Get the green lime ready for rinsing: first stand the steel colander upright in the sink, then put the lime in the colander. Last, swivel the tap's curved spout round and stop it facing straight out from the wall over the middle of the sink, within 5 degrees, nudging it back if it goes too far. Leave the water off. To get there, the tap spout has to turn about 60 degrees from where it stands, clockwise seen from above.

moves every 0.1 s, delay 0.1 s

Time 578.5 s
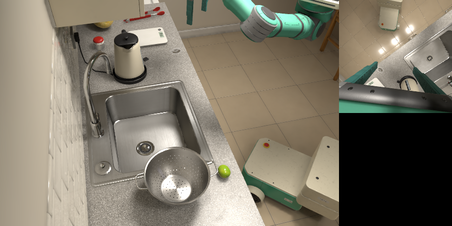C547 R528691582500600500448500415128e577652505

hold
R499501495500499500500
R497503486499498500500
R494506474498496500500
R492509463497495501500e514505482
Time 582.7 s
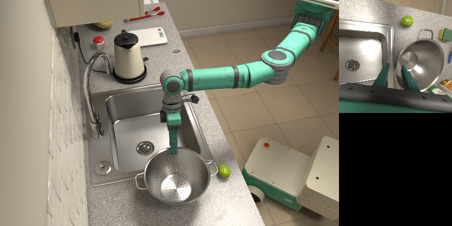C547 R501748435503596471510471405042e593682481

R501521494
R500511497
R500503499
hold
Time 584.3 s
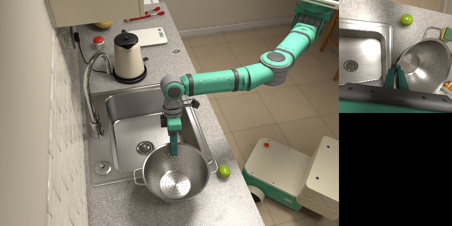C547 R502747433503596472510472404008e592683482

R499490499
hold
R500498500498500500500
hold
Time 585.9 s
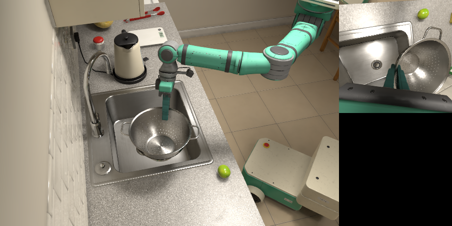C547 R492742478493595470484469406008e592677483

R488501554498510501500e487498510
R488509552498509501500e486503510
R489518549499508500500e484508511
R491530542499505500500e484515510
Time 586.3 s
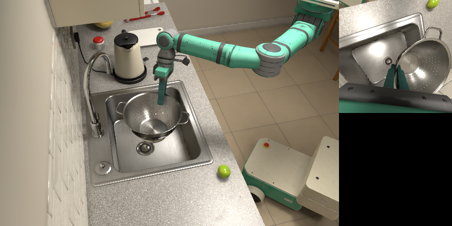C547 R487747500489595470471468410008e585679487

R493539533e486520509
R495547522e490525506
R497550513e493528504
R499553507e496529502
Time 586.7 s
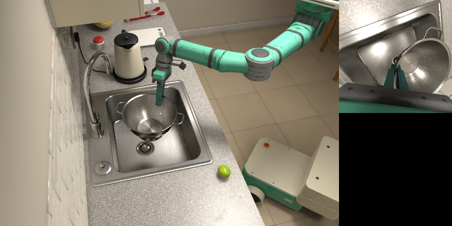C547 R485763510488595470470468410008e581686490

R500553502e498528502
R500551500e499527502
R500546500e499525503
R500536500e499520503
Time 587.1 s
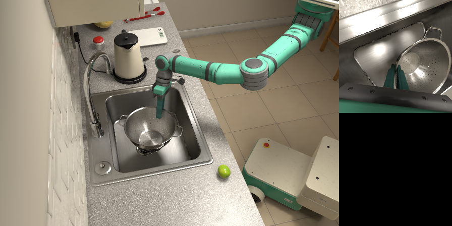C547 R485789512488595470470468410008e579702492

R500526500e500514502
R500517499e500509501
R500511500e500506501
R500505500e500502500
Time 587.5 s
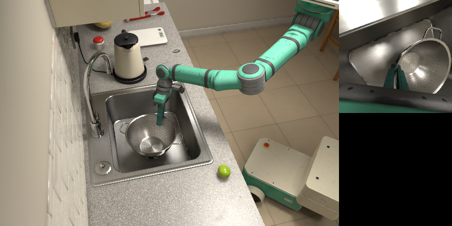C547 R485797511488595471470468410008e579706493

Re501499499
R500498500499500501500
hold
R499499499500500500526
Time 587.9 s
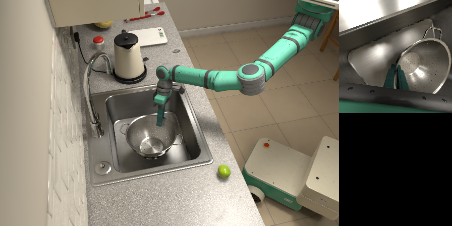C547 R485798512488595471470468410008e579707493

R499500500
hold
hold
hold
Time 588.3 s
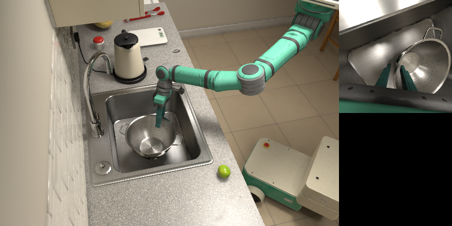C547 R484798512488595471470469410034e579707493

hold
R501491502
R503481505
R504469509e502481496
R506460512e502475495
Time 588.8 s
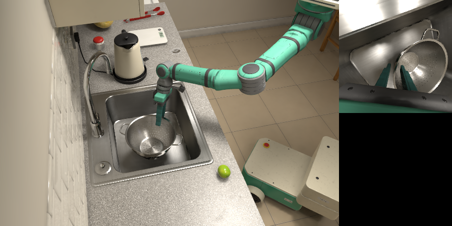C547 R485794512488595470470468410034e579705493

R509454508500501500500e505473493
R513455500501502499500e511474489
R518459486501504498500e520475483
R521463476502507498500e528478478
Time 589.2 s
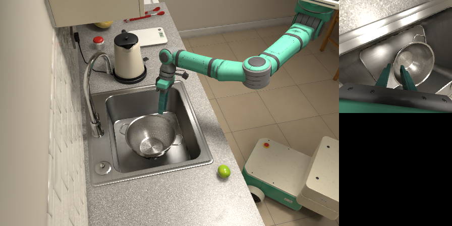C547 R490774515487595471468469411034e584692487

R524468468503511497500e534481475
R525472465504513496500e536484476
R526477461503514495500e537487478
R528481460503514495508e538491479
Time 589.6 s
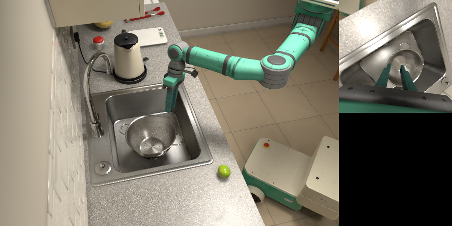C547 R500761501487597477452474416034e600685477

R529486458503514496500e539494481
R529489457504514496511e538496483
R529493457504514495500e535499486
R530495457503514496510e533501488
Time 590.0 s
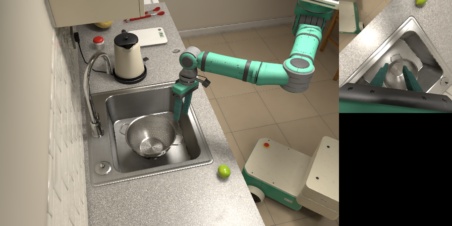C547 R513755483489598485434482427053e616683469

R531498457503514496500e532501489
R531498456503514496510e529501491
R530498457503514496500e525502493
R530498457503514496504e522502495
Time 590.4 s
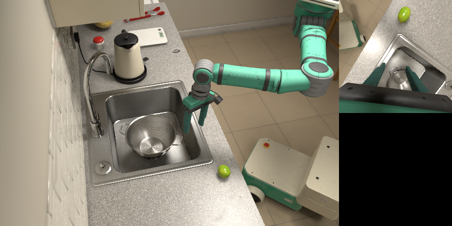C547 R526754464493599492419489442073e629684465

R530499457503514496500e519502496
R531499457503514496500e516501497
R530500456502513496500e514502497
R530502456502511497500e512503498
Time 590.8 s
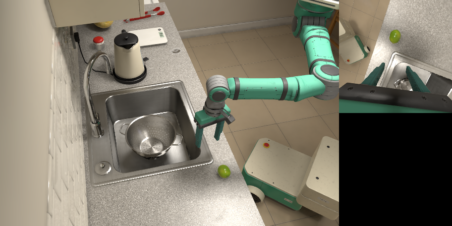C547 R537753448497600498409496458077e635684464

R528506459501507498500e512504498
R525510463500503499500e511505498
R517513474
R510514485
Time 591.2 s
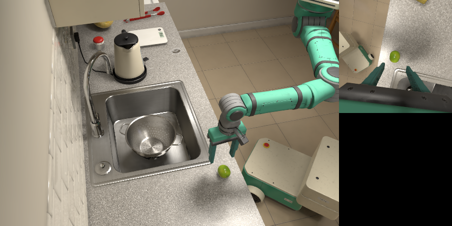C547 R549756430500600500405500468077e641686463

R504509494
hold
hold
hold
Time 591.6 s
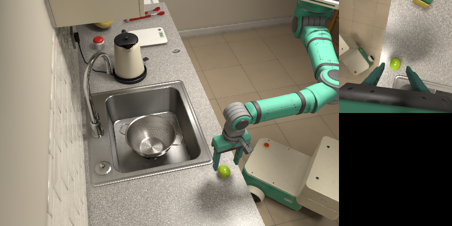C547 R552759426500600500405500468077e642689463

hold
R500507500
R500515500
R500524500
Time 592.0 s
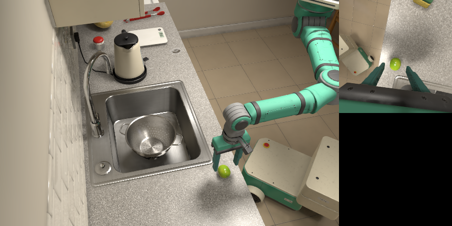C547 R552763426500600500405500468077e642691463

R500529500e498514500
R499526500
R500519500
R500510500
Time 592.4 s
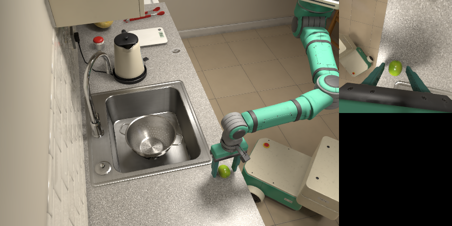C547 R552772426500600500405500468077e641695463

hold
hold
R500499500500500500465
hold
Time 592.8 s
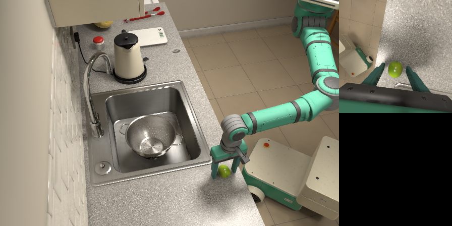C547 R552774426500600500405500468077e642697463

hold
hold
hold
hold
R500490501500500500496
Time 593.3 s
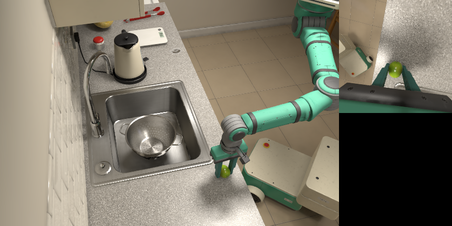C547 R552774426500600500405500468045e642697463

R500480501
R500476500
R500478500e499486500
R500486500
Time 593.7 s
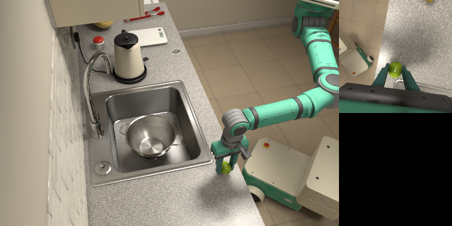C547 R552766426500600500405500468044e642694463

hold
R500499500
hold
hold
hold
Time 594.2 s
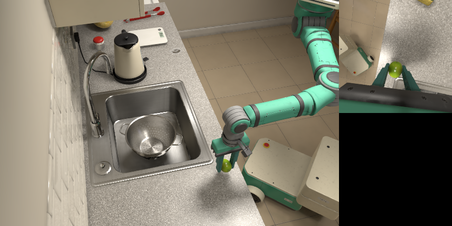C547 R552764426500600500405500468044e642691463

R493499505500504500500
R485498512500507500500
R474497521500511499500
R467496527500515500500e474496504
R461496532500518500500e470495506
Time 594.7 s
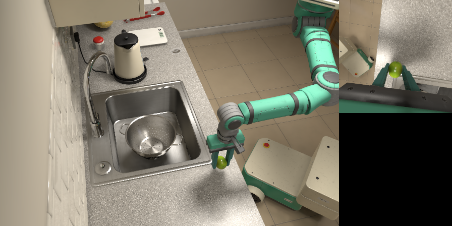C547 R546763431500600500403500478044e637691463

R460495532500519500500e468497507
R459495533500519500500e465499509
R460495533500519501500e466498510
R459495534500519501500e465498512
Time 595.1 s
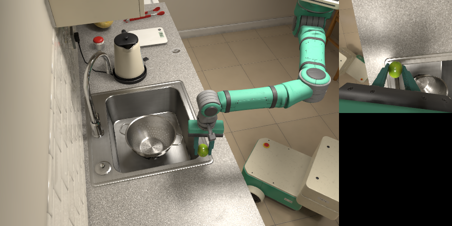C547 R527761446500600500400500509044e619689468

R459495533500519500500e463498514
R459495533500519500500e462498517
R459495533500519501500e462498518
R459495533500518501500e462499521
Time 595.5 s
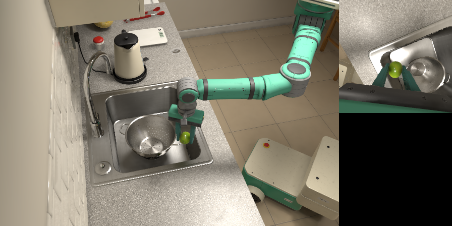C547 R511759459500600500406500533044e607689473

R459496533500518500500e461499523
R460501533500519500500e461501526
R460506533499519501500e462504528
R462516531499519501500e464509529
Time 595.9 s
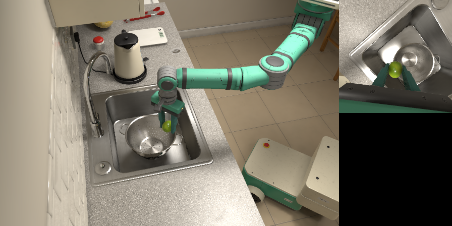C547 R494758473500600501419500558044e590688483

R465525528500519501500
R472536522500517501500
R479544517499514501500
R486551511499509500500
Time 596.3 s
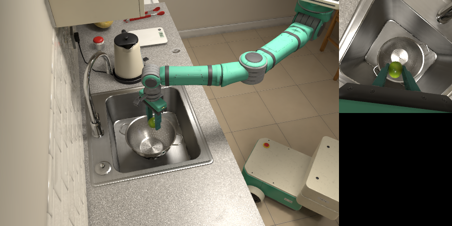C547 R479769485500600500437500578044e575695495

R492553506500505500500e488526516
R497554502
R499553500
R500548501
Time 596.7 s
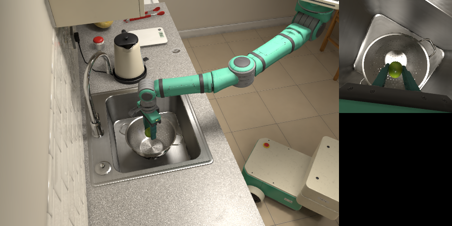C547 R475794488500600500445500584044e569710505

R500540500
R500528500
R500518500
R500507500
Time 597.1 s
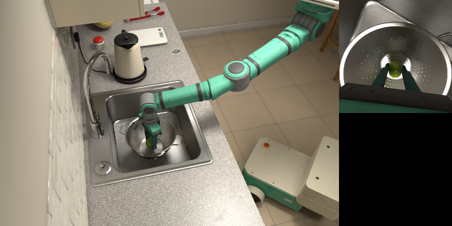C547 R475809488500600500445500584044e567717509

hold
hold
hold
hold
R500500500500500500516
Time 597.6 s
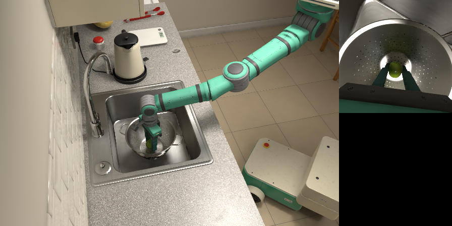C547 R475811488500600500445500584044e567718509

hold
hold
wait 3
R500490500
R500479500
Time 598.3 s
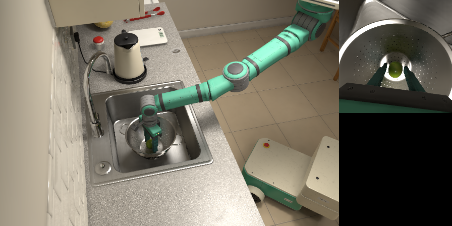C547 R475811488500600500445500584060e567718509

R500465499e504478487
R500455500e506472484
R499447500499501502500e510470480
R499446500498502504500e516471476
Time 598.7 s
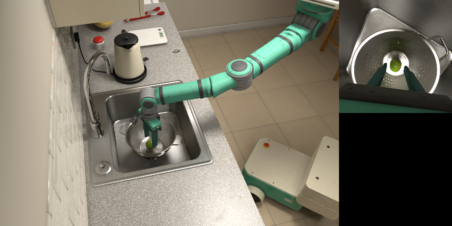C547 R475797488500600500445500584060e569710504

R496446501497503509500e524471470
R494447504495505513500e531473467
R491449509494506516500e531475470
R488452515494506517500e527477477
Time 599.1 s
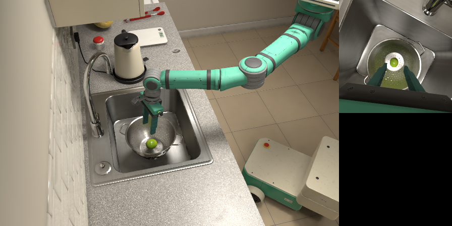C547 R474774488487599494449498586060e579697491

R486455520493506517500
R485457525493506516500
R483460530494506516500
R482462532494506517500e507486496
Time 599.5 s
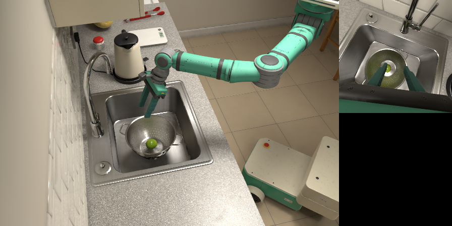C547 R468754497462592486458496591060e589688484

R481463534493506517500
R481464534493506517500
R480463533493507517500
R478463533493507517500
